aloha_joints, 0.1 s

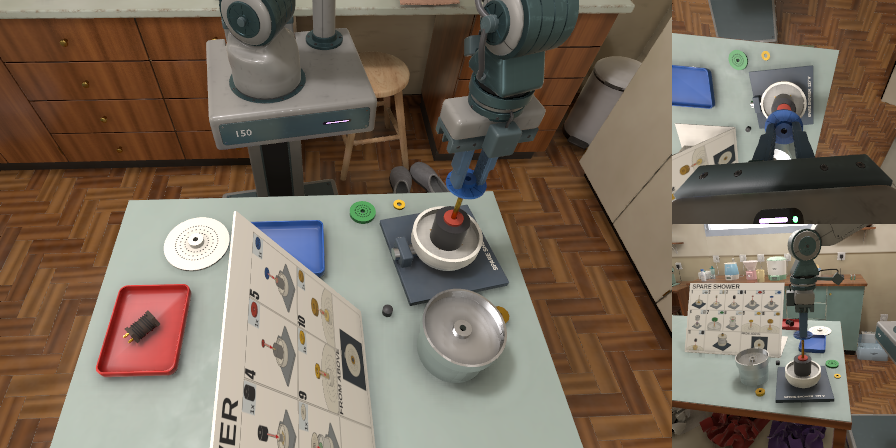R joints -58 31 -42 94 22 64 9, 522 243 193, 1 0 -100, -2 100 0, 23. Torso joints 526. Base. Camera 892 -24 627, -59 13 -80, 20 98 1
[-1.008, 0.538, -0.730, 1.636, 0.388, 1.111, 0.152, 0.21, 0.526, 0.000, 0.000, 0.000]

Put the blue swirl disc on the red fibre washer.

[-1.006, 0.541, -0.727, 1.641, 0.391, 1.102, 0.150, 0.17, 0.526, 0.000, 0.000, 0.000]
